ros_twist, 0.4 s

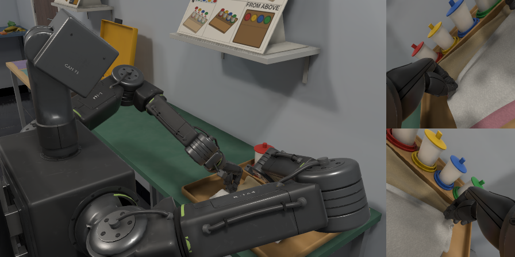R 580 -103 48, 4 -1 -100, 100 1 4, 0, tips 11 38 105, 17 41 105, 3 43 107, -11 38 102, -23 40 92. L 543 86 23, 7 0 -100, -100 0 -7, 0, tips 10 -38 104, 17 -38 104, 2 -43 107, -11 -38 102, -24 -40 92. Base. Camera -92 -607 645, 53 74 -41, 81 -58 0

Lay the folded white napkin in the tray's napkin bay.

right_twist: {linear: {x: 0.000, y: 0.000, z: 0.000}, angular: {x: 0.00, y: 0.00, z: 0.00}}
right_gripper: {position: 0.000}
right_thumb: {thumb_x: 0.000, thumb_y: 0.000, thumb_z: 0.000}
right_index: {index_x: 0.000, index_y: 0.000, index_z: 0.000}
right_middle: {middle_x: 0.000, middle_y: 0.000, middle_z: 0.000}
right_ring: {ring_x: 0.000, ring_y: 0.000, ring_z: 0.000}
right_little: {little_x: 0.000, little_y: 0.000, little_z: 0.000}
left_twist: {linear: {x: 0.006, y: -0.001, z: 0.020}, angular: {x: 0.00, y: 0.00, z: 0.00}}
left_gripper: {position: 0.000}
left_thumb: {thumb_x: 0.000, thumb_y: 0.000, thumb_z: 0.000}
left_index: {index_x: 0.000, index_y: 0.000, index_z: 0.000}
left_middle: {middle_x: 0.000, middle_y: 0.000, middle_z: 0.000}
left_ring: {ring_x: 0.000, ring_y: 0.000, ring_z: 0.000}
left_little: {little_x: 0.000, little_y: 0.000, little_z: 0.000}
cmd_vel: {linear: {x: 0.000, y: 0.000}, angular: {z: 0.000}}
